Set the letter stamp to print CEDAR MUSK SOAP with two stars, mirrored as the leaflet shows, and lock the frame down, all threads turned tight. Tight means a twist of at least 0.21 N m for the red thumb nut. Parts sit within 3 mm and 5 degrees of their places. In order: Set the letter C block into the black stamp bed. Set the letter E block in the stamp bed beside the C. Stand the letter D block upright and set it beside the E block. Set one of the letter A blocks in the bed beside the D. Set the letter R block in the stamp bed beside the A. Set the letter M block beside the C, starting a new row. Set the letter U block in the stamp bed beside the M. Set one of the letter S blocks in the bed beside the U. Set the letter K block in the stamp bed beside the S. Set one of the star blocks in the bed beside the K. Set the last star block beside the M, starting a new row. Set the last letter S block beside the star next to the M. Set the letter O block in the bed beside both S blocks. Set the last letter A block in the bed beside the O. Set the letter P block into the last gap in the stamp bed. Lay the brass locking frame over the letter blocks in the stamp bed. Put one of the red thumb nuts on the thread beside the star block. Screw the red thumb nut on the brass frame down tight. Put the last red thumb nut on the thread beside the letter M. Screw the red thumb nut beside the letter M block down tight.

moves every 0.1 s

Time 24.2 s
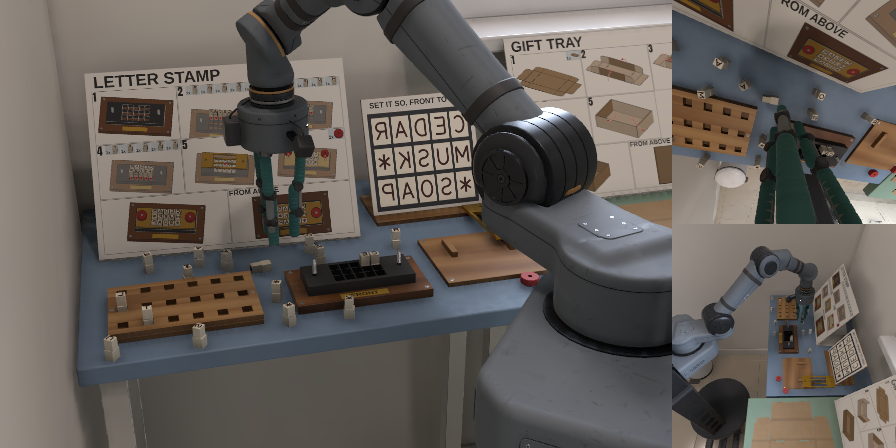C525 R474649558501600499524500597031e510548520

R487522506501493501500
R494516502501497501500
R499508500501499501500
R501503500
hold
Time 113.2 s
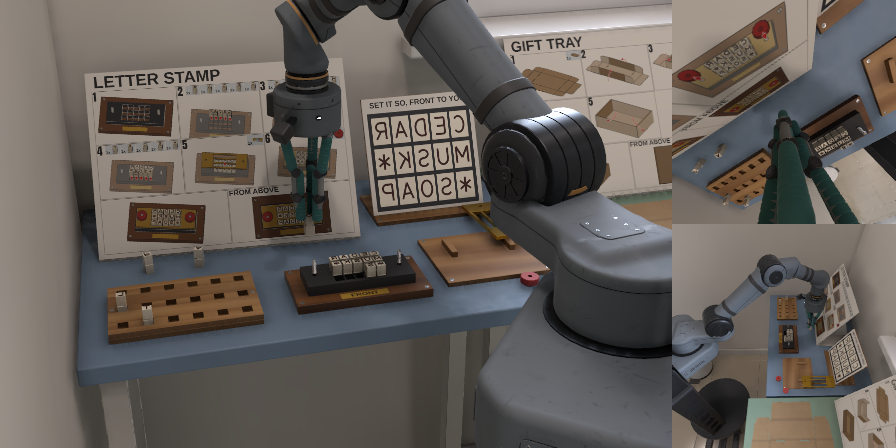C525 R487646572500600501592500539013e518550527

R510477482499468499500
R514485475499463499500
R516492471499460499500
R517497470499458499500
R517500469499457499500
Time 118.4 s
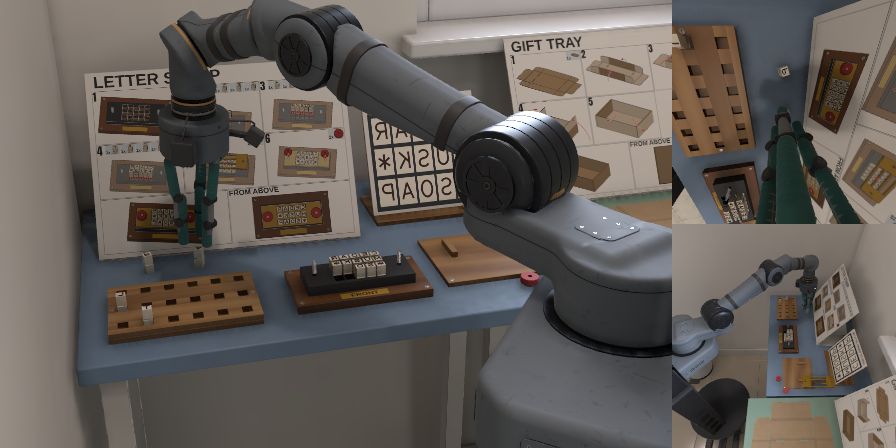C525 R444652562494600506419492558026e492569519

hold
R500501502
R501503504
R500507503
R500510501
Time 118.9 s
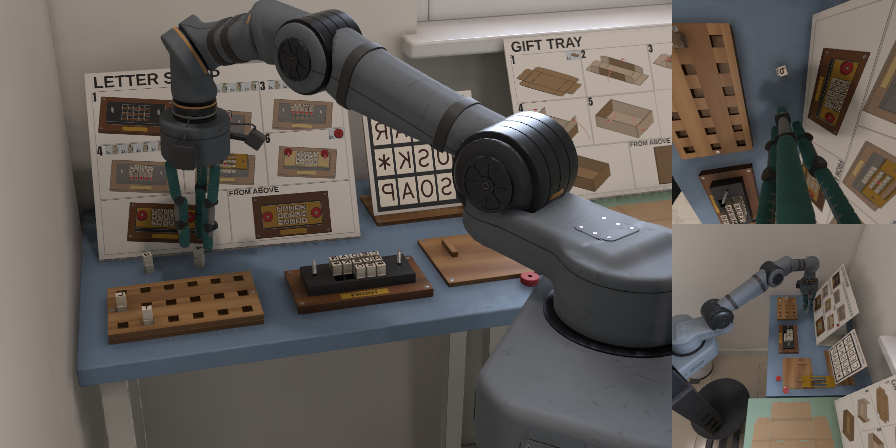C525 R443654563494600506419492558026e492570520

R499509500
R500507501
R500504501
R500502500
hold
R500501500500500500474
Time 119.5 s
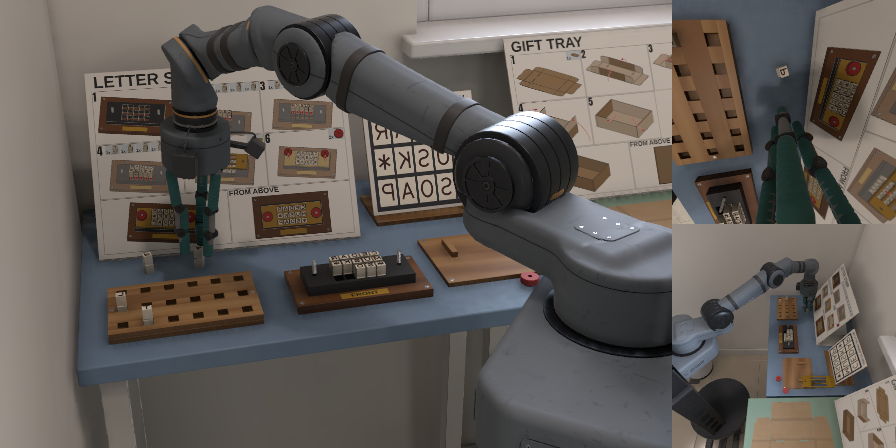C525 R443657563494600506419491558026e492572520

hold
R500500500
hold
hold
hold
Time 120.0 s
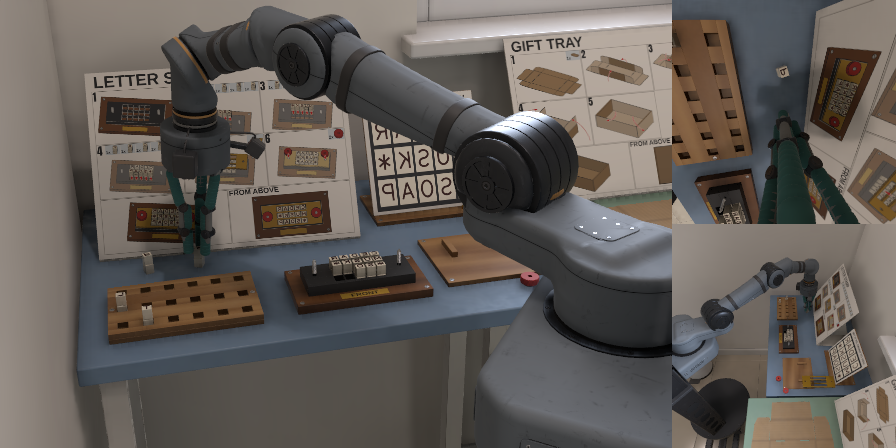C525 R443657563494600506419491558014e492572520

hold
hold
hold
hold
R500486500500503500500
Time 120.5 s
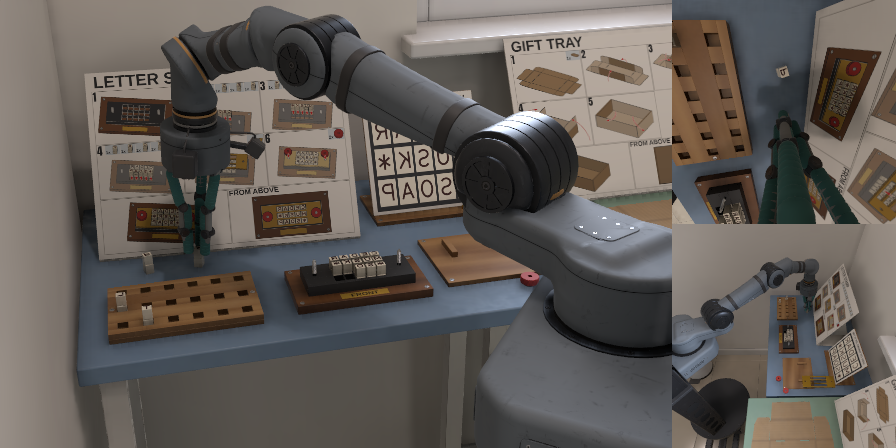C525 R443657563494600506419491558014e492572520

R502472499500508500500
R508465496498518500500
R516468493497529500500
R525477490497538500500
R532487486497542500500
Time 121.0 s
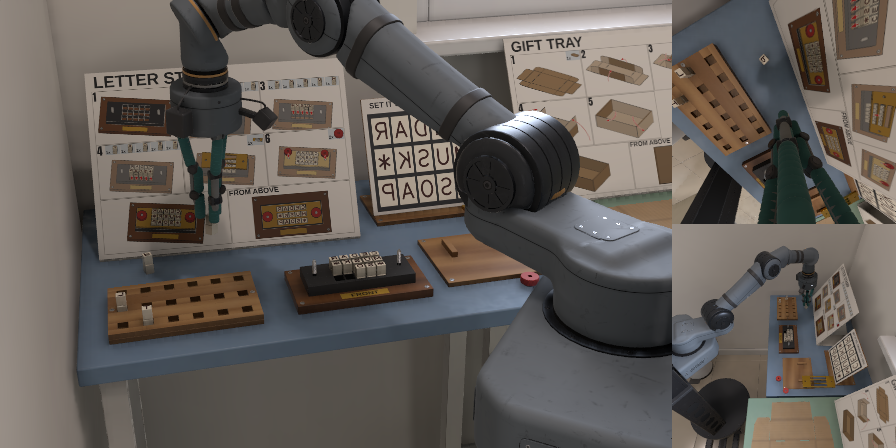C525 R451641560496600506457493590014e497558517

R533495485496544500500e525470493
R532499486496544500500e523477495
R531501487497544500500e520480495
R529501487497544500500
R529500487498545499500
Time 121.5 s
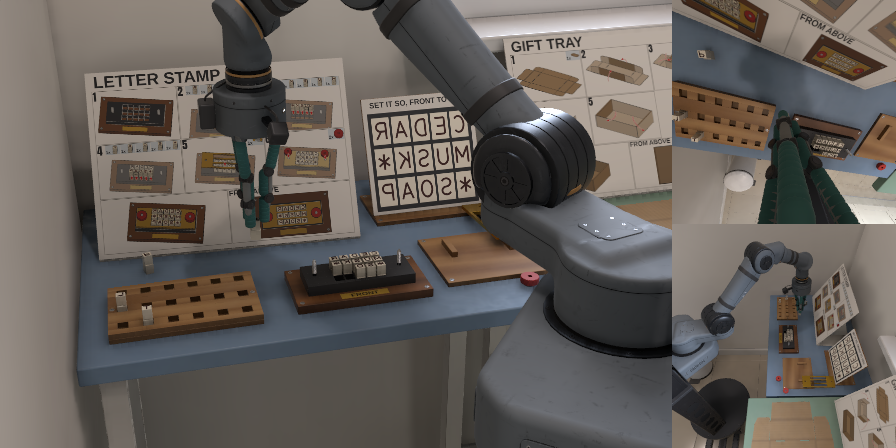C525 R468640553499600504538497593014e509544514

R529500488498545499500
R529500488499544499500
R530501487499544499500
R531501486499544499500
R533500486499544499500
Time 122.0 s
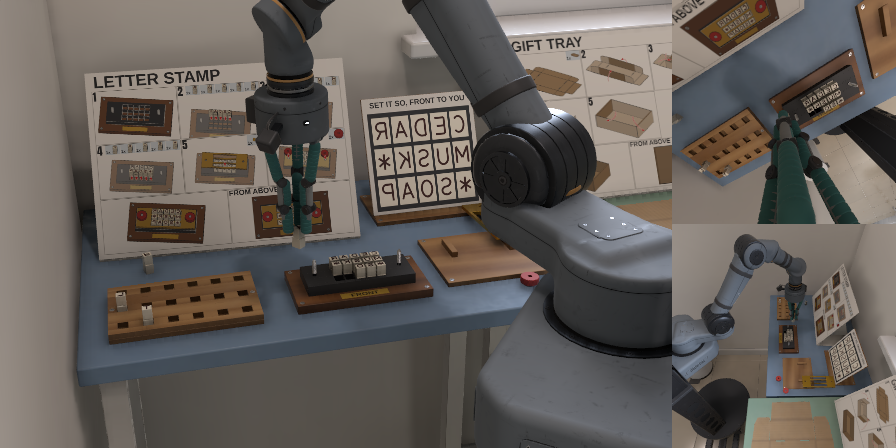C525 R483640547502600502591497542014e518535509

R537501485499544498500
R538504483500543498500
R532510486500533498500
R523515490500521498500
R512515495500510499500
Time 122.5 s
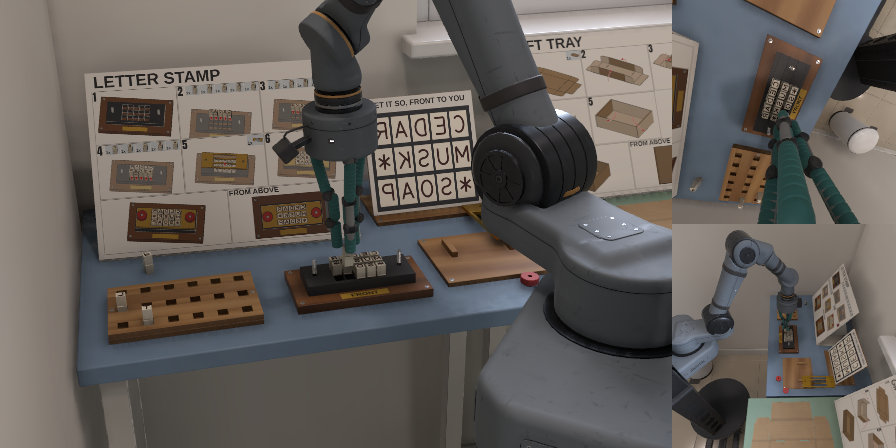C525 R501645539505600500597495476014e526530506

R503511498
R500506500
R500502500500500500500
hold
hold
R499501501
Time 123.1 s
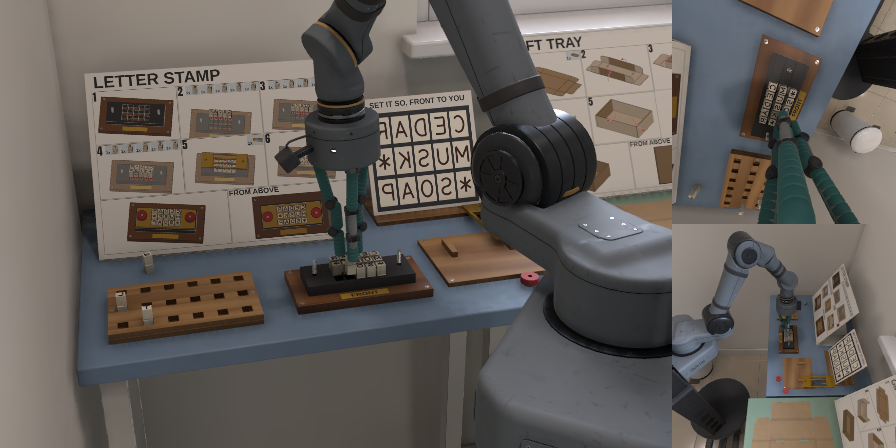C525 R501647539505600500597495475014e525530507

R499502501500500499500
R500504501
R500505500
R500505500
R500505500
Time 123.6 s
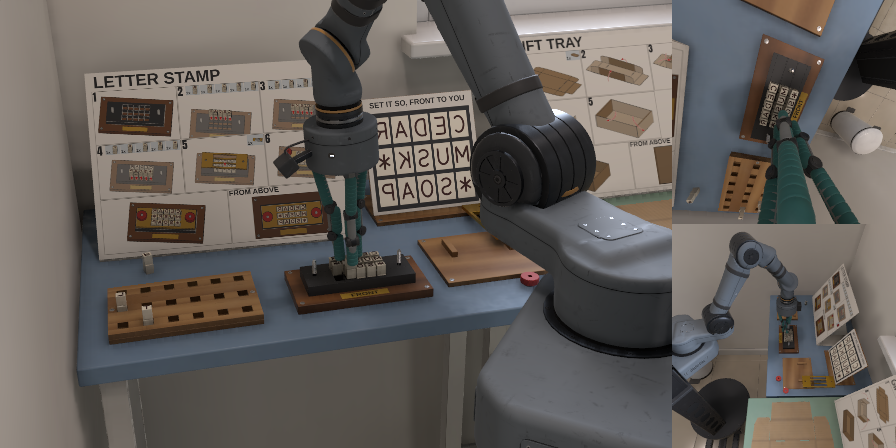C525 R501649539506600500597494475014e524531508

R500500500
hold
hold
hold
hold
hold
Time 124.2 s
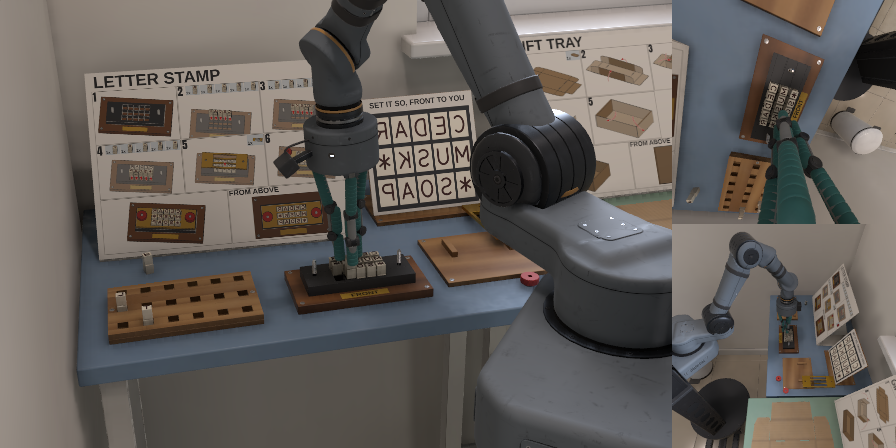C525 R501649539506600500597494475014e524531508

R500490500
R500480501
R499481505501501500500
R497489513
R494495530500500500500
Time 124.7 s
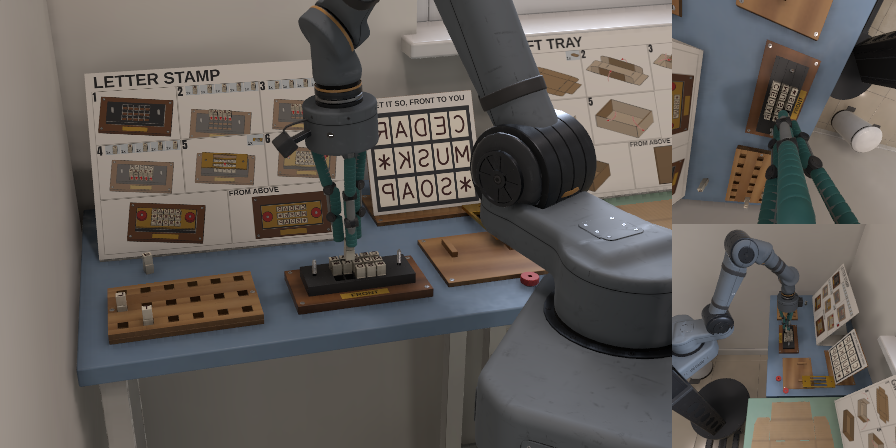C525 R501642541506600501596495474014e526530506

R492498544
R491502548501500501500
R491505544
R493511534
R495517525
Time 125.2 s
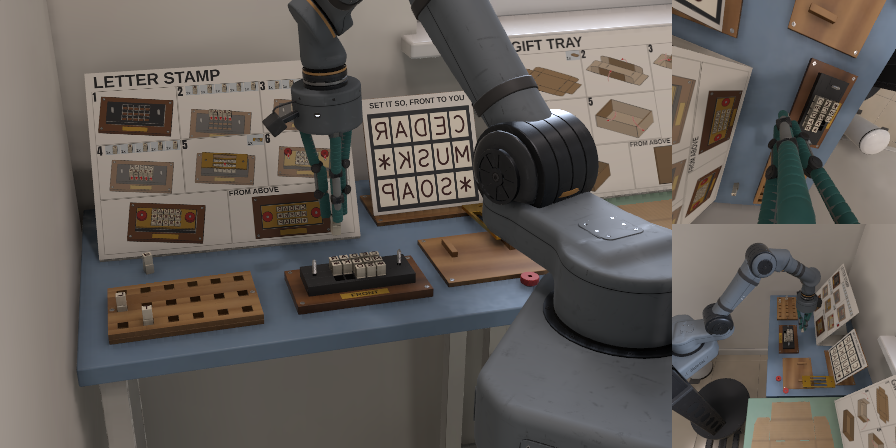C525 R496644564506600501596495474014e521541520

R498523515502500500500
R499526507
R499520502
R499512500
hold
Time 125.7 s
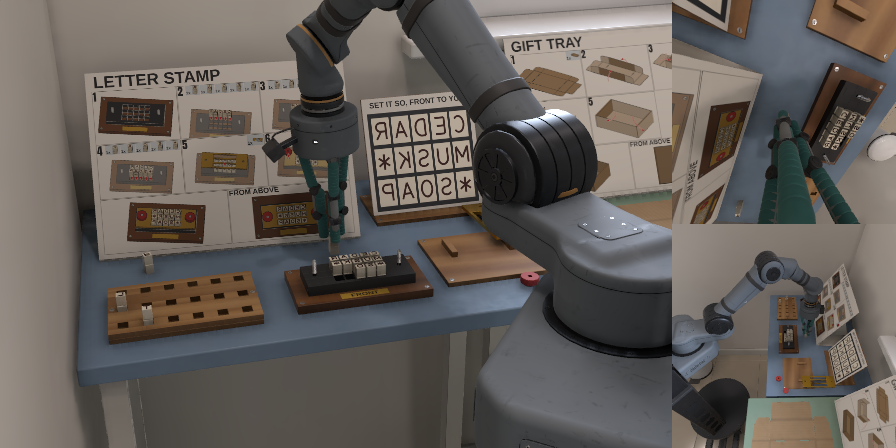C525 R495655568506600502596495474014e518547525

R500501500
hold
hold
R500501500
R500502500499500500500
R500504500
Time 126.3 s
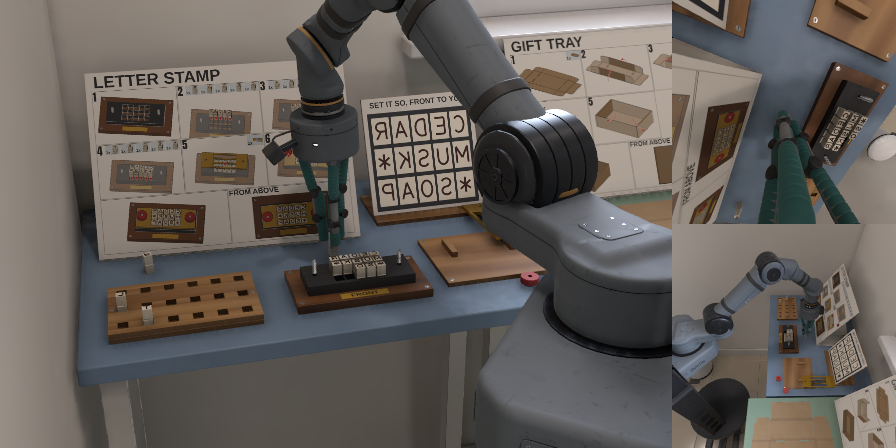C525 R495655568506600502597495474014e518548526

R501504500
R501503500
R500503499
hold
R500500500
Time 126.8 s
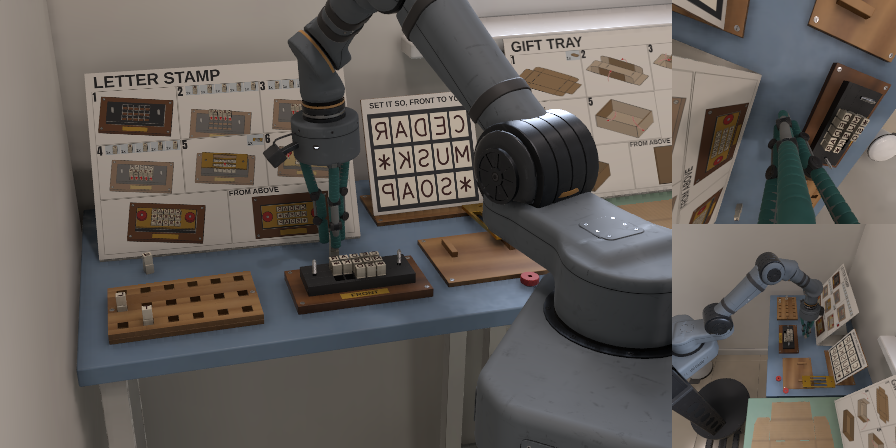C525 R495657568505600502596495474014e518548526

hold
hold
hold
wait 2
R500500500500500500512
hold
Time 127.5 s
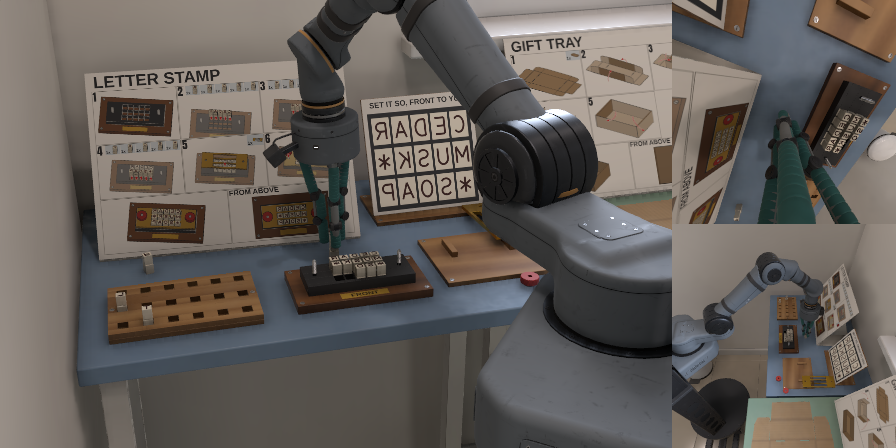C525 R495657568506600502596495474016e518548526

hold
hold
hold
hold
R500498500500498500500
R499493500499491501500
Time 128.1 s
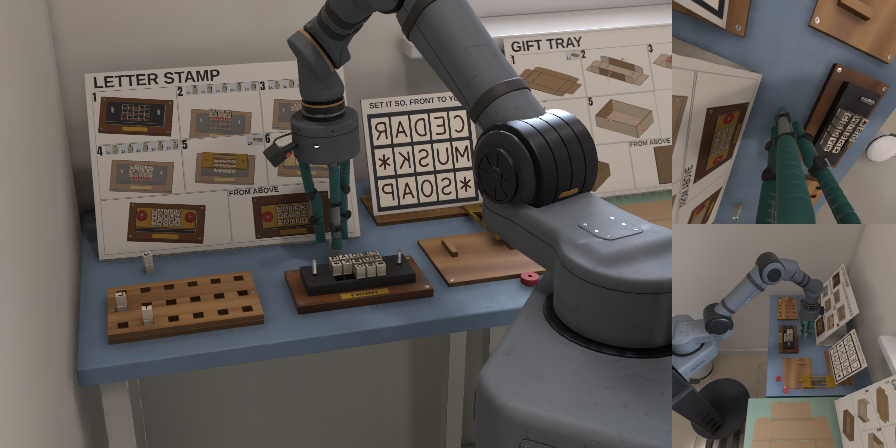C525 R495656568505600502597495477026e518548526

R500490499499481501500
R500491500499470501500
R499494500498463501500
R499495500498461502500
R500496499498461502500
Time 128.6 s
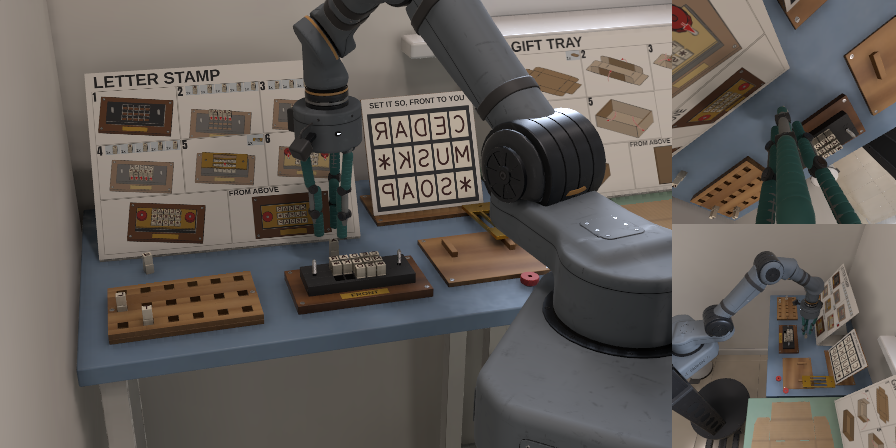C525 R495652568502600501593498537026e521546525

R501496498499462502500
R501498497500468502500
R501502498500482501500
R500505499
hold
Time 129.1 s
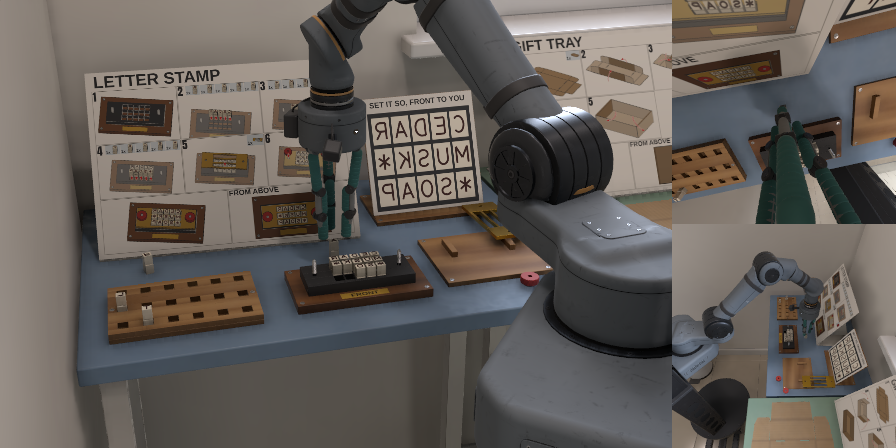C525 R495652567500600500573500569026e524545526

hold
R500500500500500500500
hold
R500502501500499500500
R501506502500497500500
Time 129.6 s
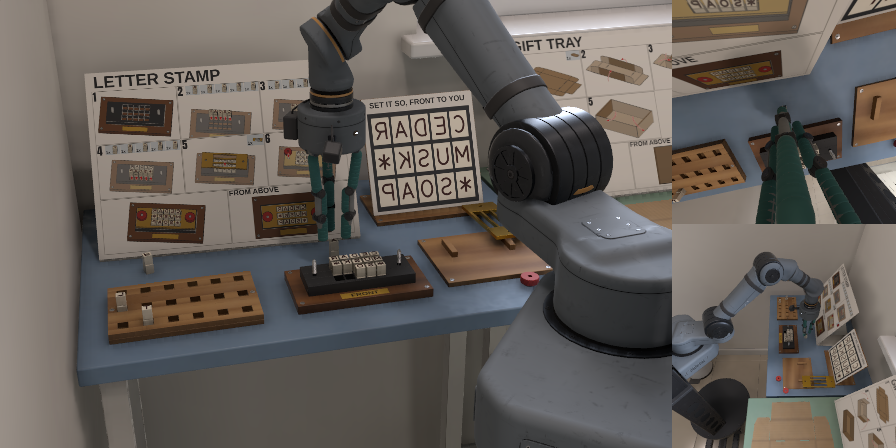C525 R495653567500600500572500569026e523545526

R501509502500497500500
R501509501
R500507500
R500504500
hold
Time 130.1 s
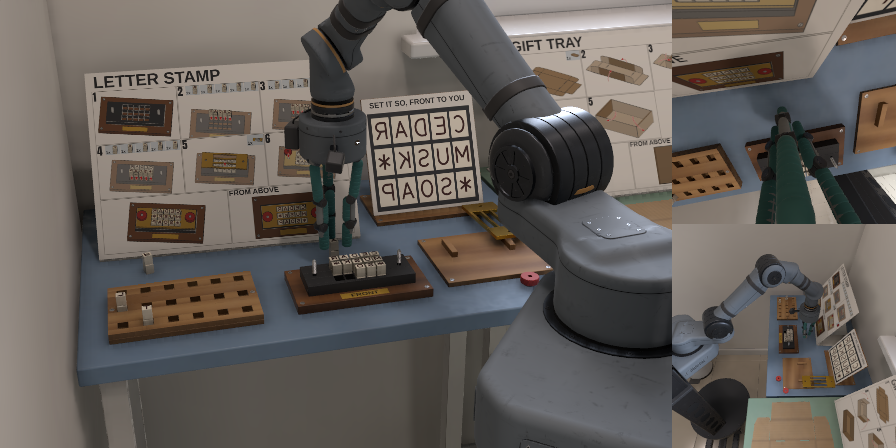C525 R496657568500600500570500571026e523547527

hold
R500500500500500500474
hold
hold
hold
hold
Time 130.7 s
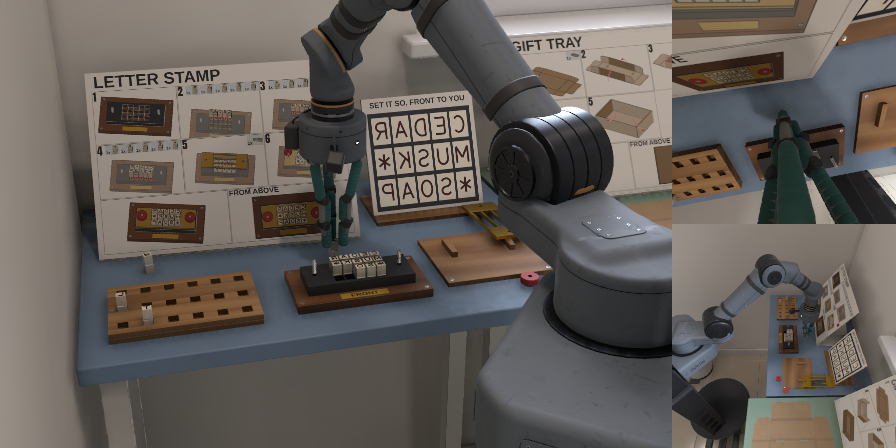C525 R496657568500600500570500571014e523547527

hold
hold
hold
hold
hold
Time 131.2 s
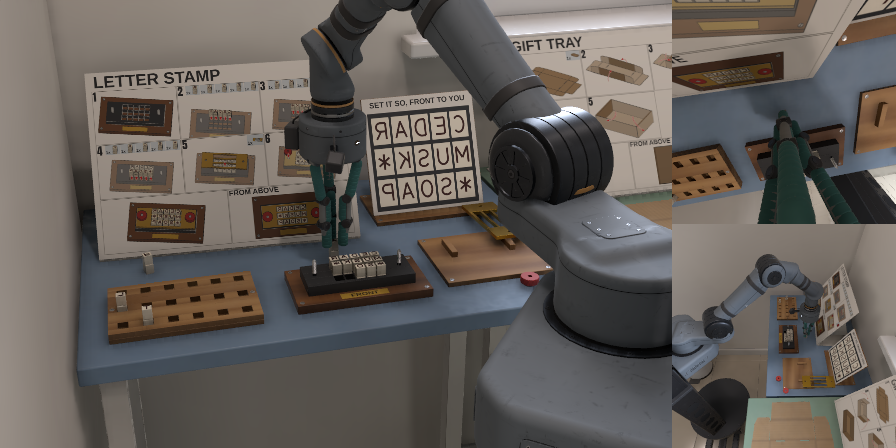C525 R496657568500600500570500571014e523547527

R500486500
R500472499
R501467494
R503470487
R504478477499501500500
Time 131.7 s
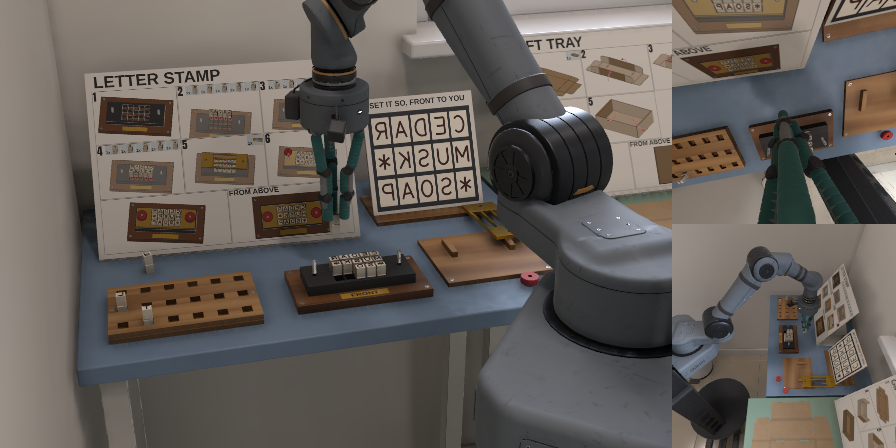C525 R496644565499600501570500571013e526540522

R506486466499502500500
R509494453
R510501446499502500500
R508509455
R505515470
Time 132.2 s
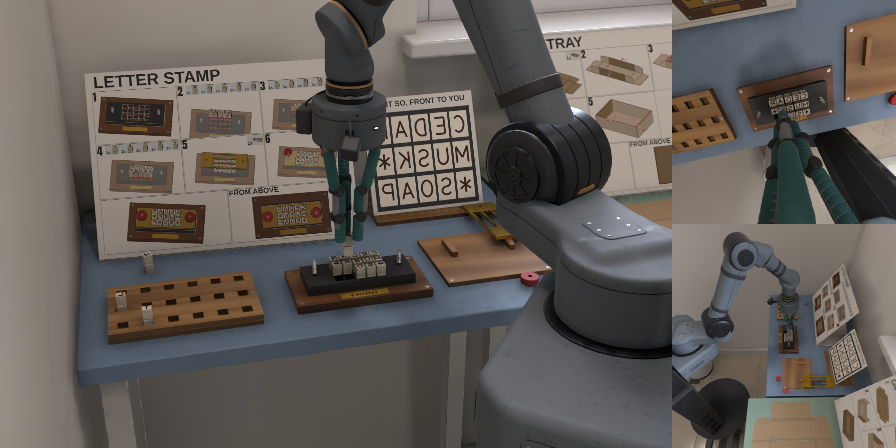C525 R501643541499600501573501569013e531529507

R502516486
R501512496
R500506500
R500502501500501500500
hold
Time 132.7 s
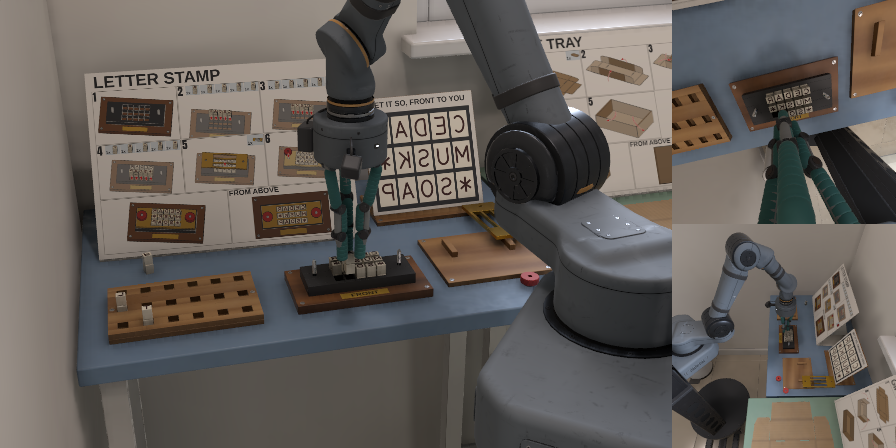C525 R501647539499600499573501568013e529530508

R500500500
hold
R500502500
R500504500
R500505500
R500504500
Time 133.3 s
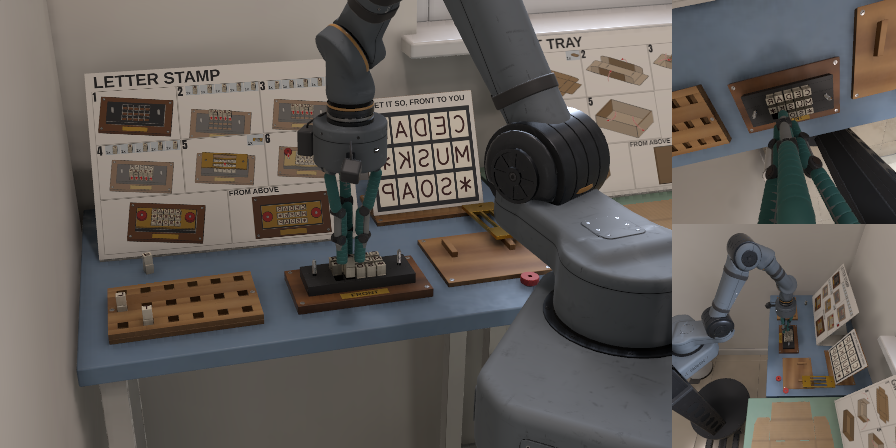C525 R501648539499600500573501568013e529530508

R500504500
R500505500
R500505500
R500504500
hold
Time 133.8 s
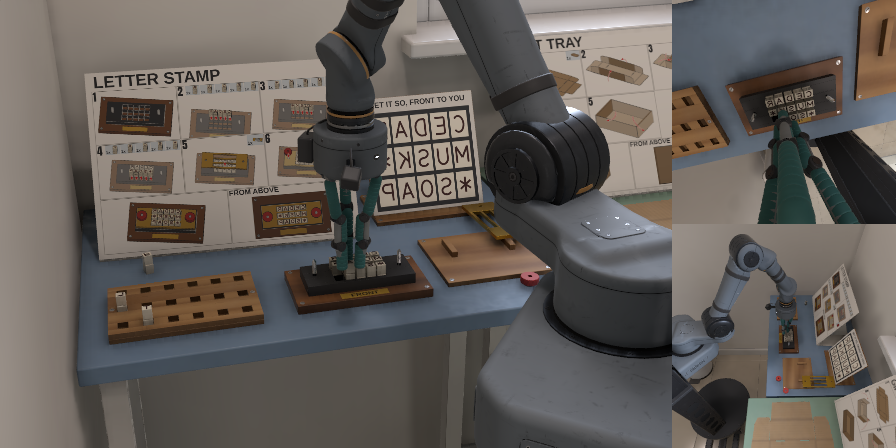C525 R501651538499600499573501568014e528531510

hold
R500500500
hold
R500500500500500500512
hold
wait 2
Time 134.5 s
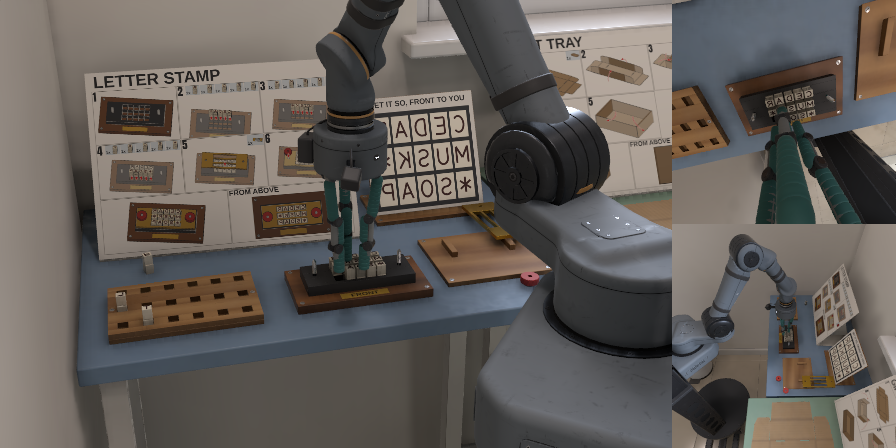C525 R501651538499600499573501568026e528531510

R500499500
R497493501
R492487502501499500500
R475488506501497501500
R457493511502496502500
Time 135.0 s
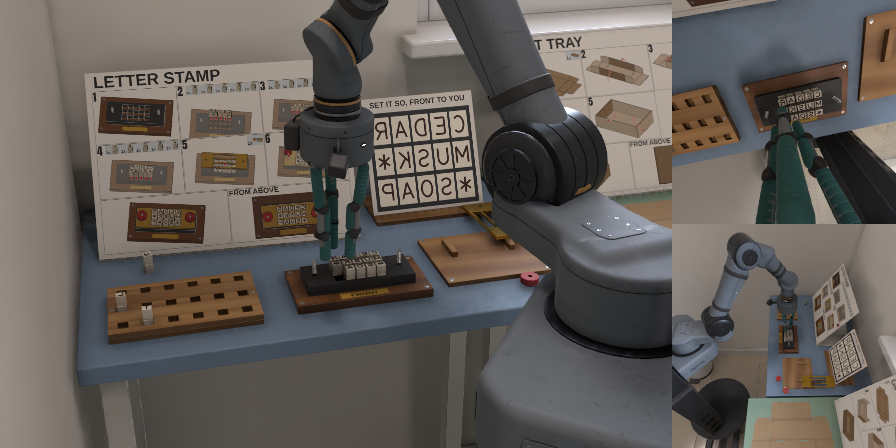C525 R497647540498600501572501570026e526531508

R444498514503494503500
R438499515504493504500
R437499516505492505500
R437499517506492505500
R436500517506492505500
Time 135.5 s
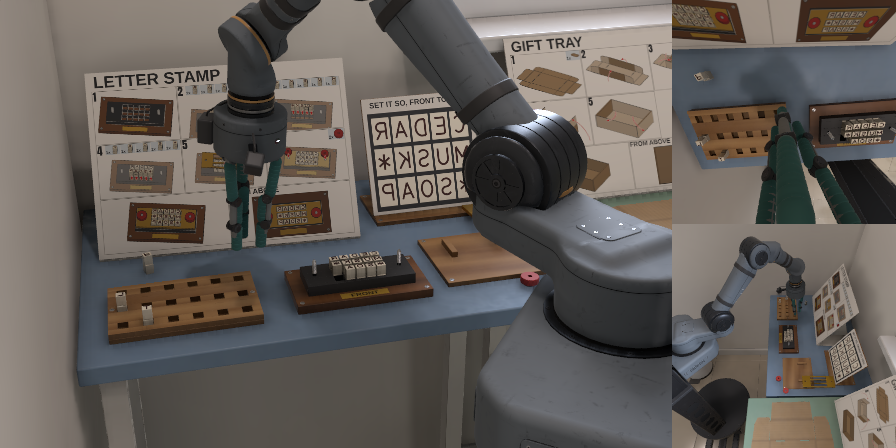C525 R461646548491599507561500579026e509540510

R436500516506492506500
R436500517506492505500
R438501517506493505500
R447508514505495504500
R460514511504496503500
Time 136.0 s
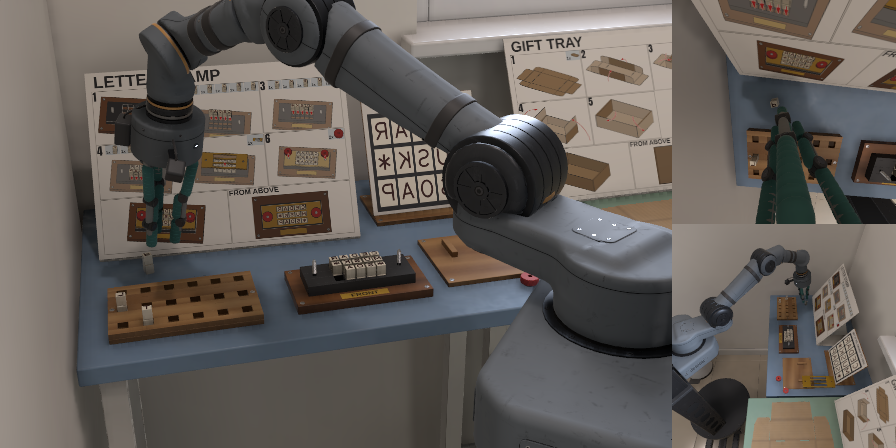C525 R429649555483598514551497586026e490559511

R478513508
R492510504
R499505502
hold
hold
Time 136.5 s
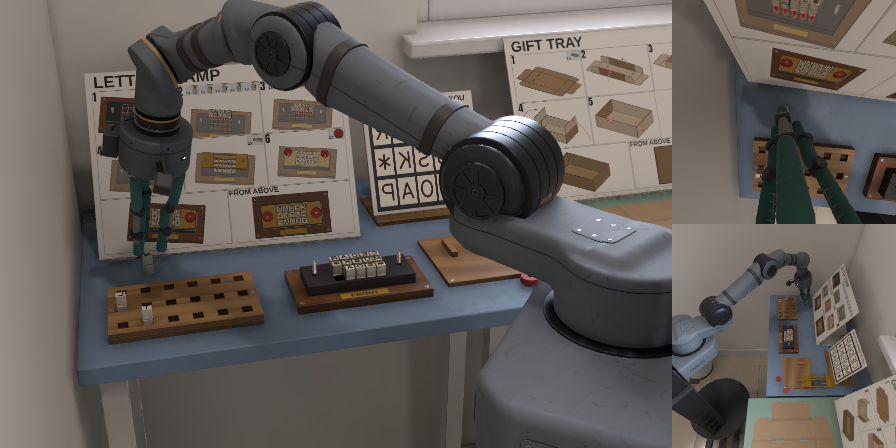C525 R426652556481597515550496587026e486566511

hold
R498502503500499500500
R497504505501498500500
R497508504
R499511501500499500500
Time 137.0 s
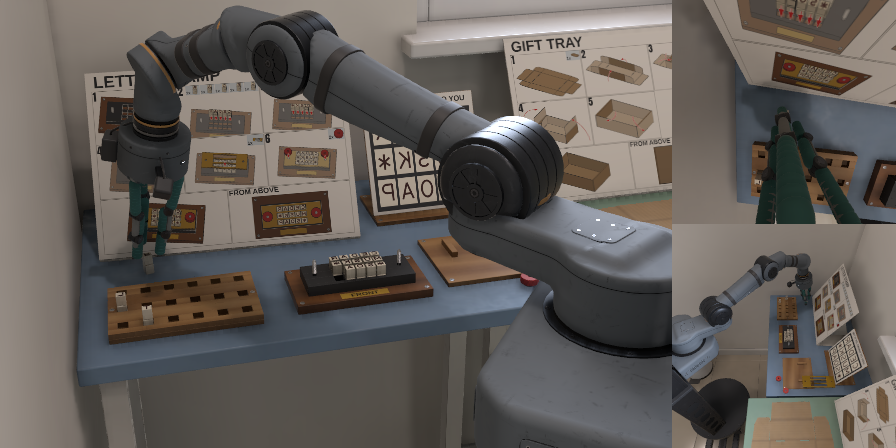C525 R425655558481597515548495588026e485569512

R500510500
R500507501
R500504501
R500502500
R500501500
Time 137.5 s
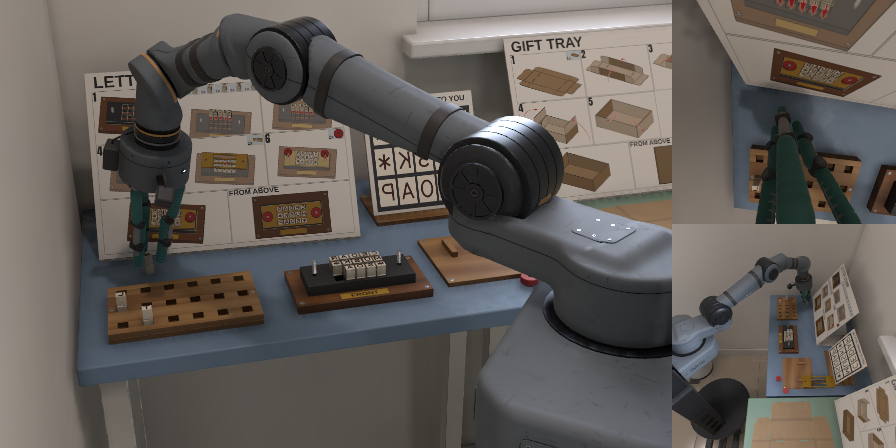C525 R425658558481597515548496588026e485571512

hold
hold
R500500500500500500474
hold
hold
hold
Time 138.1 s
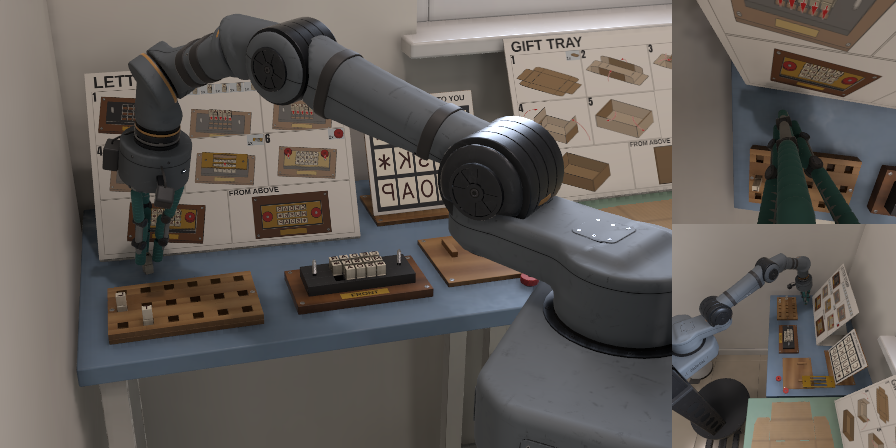C525 R425658558481597515548496588015e485571512

hold
hold
hold
hold
R500487500
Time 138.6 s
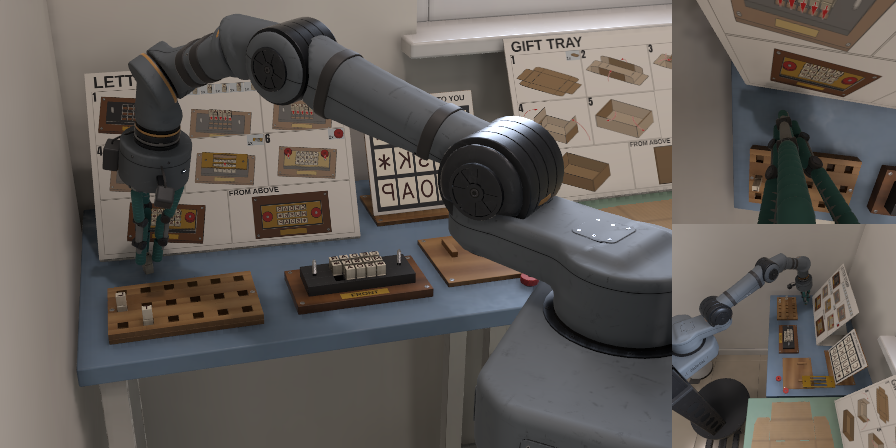C525 R425657558481597515548496588014e485571512

R502474500
R510471500
R520477501499500500500
R535485503498500500500
R548493504497500500500
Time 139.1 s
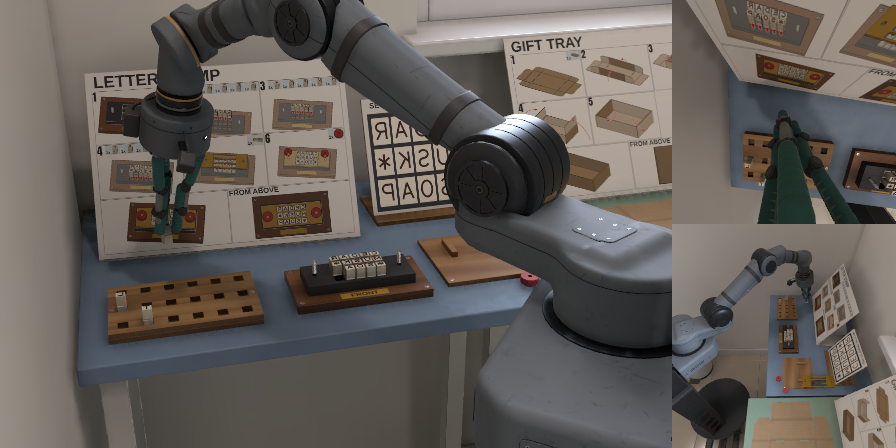C525 R436645559481597514548497588014e492558512

R550502504497500501500e538474511
R543510503
R528520502498500500500
R513526500
R505523499
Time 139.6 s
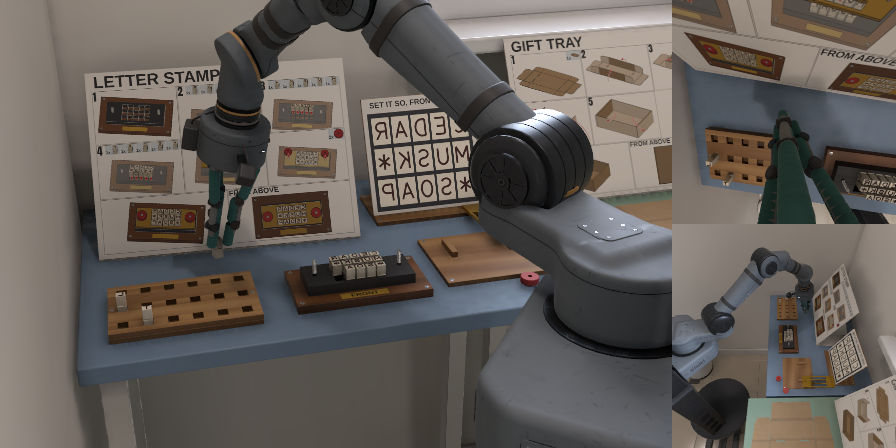C525 R452654561480597511548500588014e505551517

R501514500
R501506500
hold
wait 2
R500501501
R500502501499500502500
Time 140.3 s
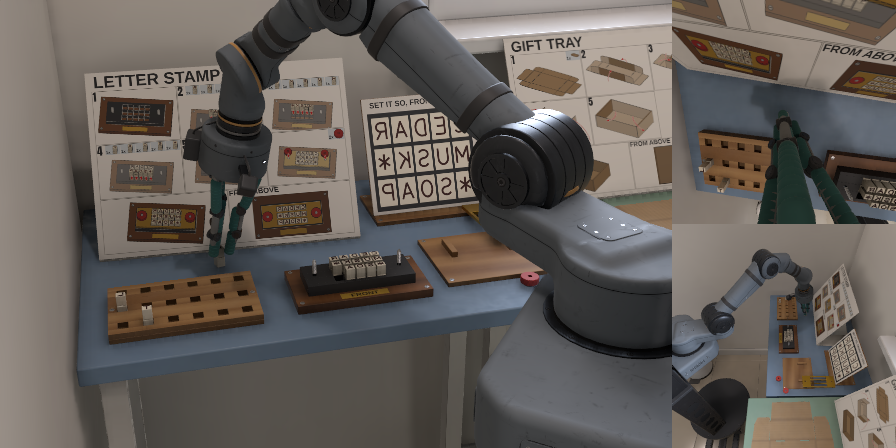C525 R452656561480597511548500588014e504552518

R500503501
R500503500499500502500
R499503499
R499503499
R500503500
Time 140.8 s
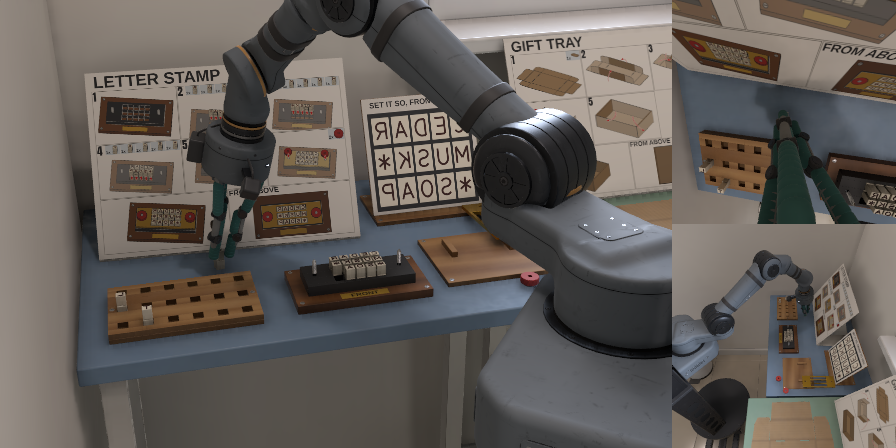C525 R452657561477597510548502588014e505553519

R500500500
hold
hold
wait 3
R499500500500500500512
hold
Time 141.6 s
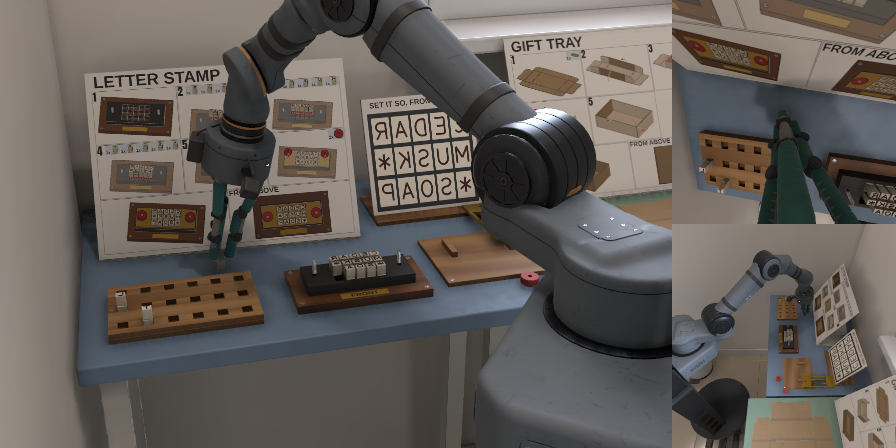C525 R452657561477597510548503588015e505553519

R500500500
hold
hold
hold
R500497500499504499500
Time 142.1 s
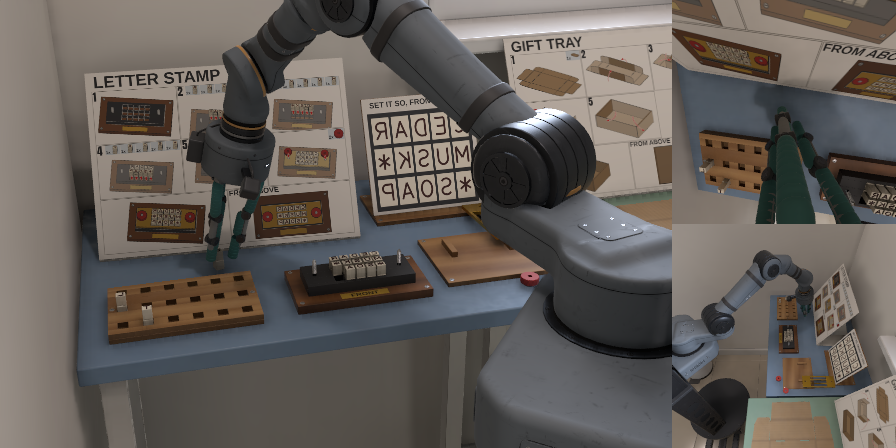C525 R452657561477597510548503587026e505553519

R500492499496512498500
R500489499493522498500
R501490500491533496500
R501493500490540495500
R500495500491542494500
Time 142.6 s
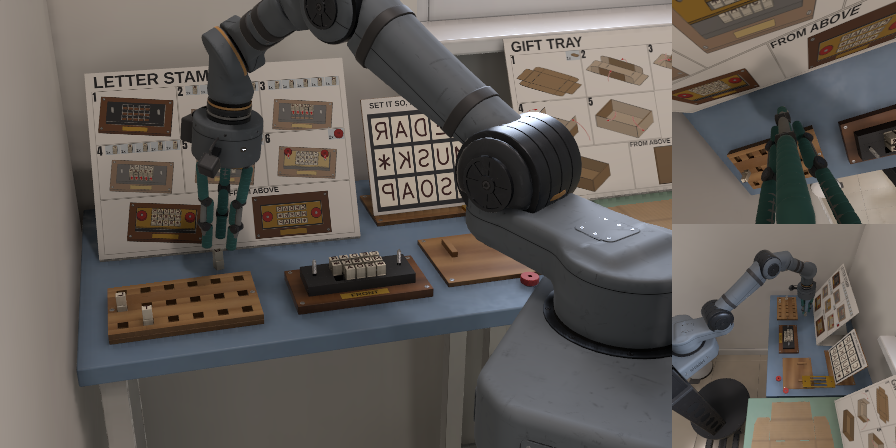C525 R452652561488599505587508548026e501555518

R500495500492543493500
R498495501494543492500
R497498502496535494500
R497504501498520496500
R499506501499507498500
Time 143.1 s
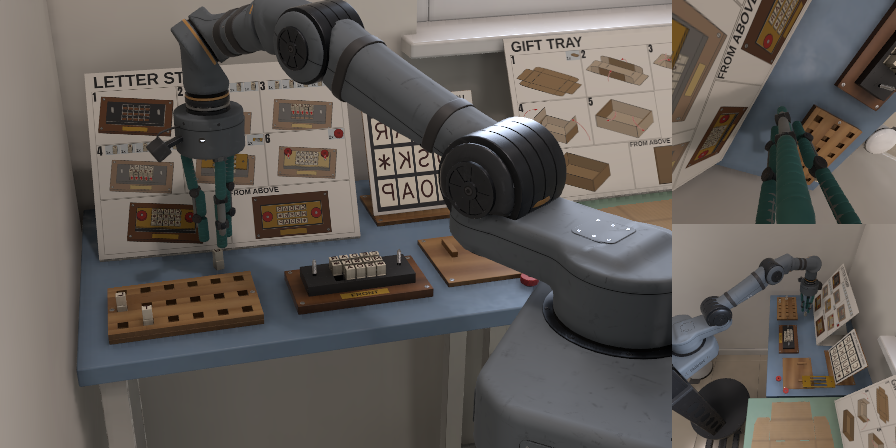C525 R451652561501600500600499491026e493567519

R499504500500501500500
hold
R500499500
hold
R499502501500498500500
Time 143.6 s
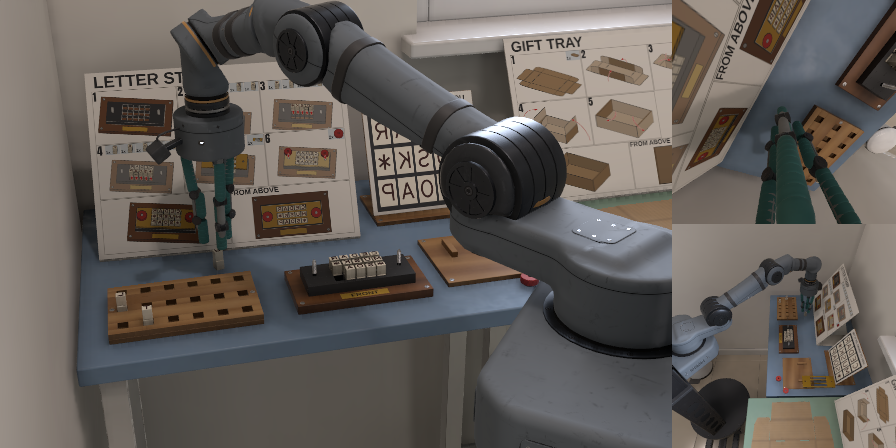C525 R451652561500600500600500491026e492568520

R498506501500494500500
R497509501500492500500
R498509501
R499507500
R500504500
